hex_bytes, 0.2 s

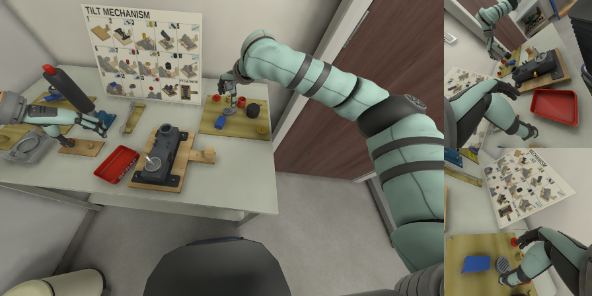R 28 339 417, -1 100 0, -48 0 88, 60, tips 13 2 105, 20 75 105, 5 76 105. L -350 331 231, 0 100 0, -88 0 -48, 65, tips 13 -1 105, 20 -78 106, 5 -78 105. Base. Head -6 42. Camera 441, 3 85 53, 100 -3 0

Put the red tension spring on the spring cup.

5E88C98707FC7EA9CB3FF800800800800800800800800800800800800800800800313800800800800800800800800800800800800800800
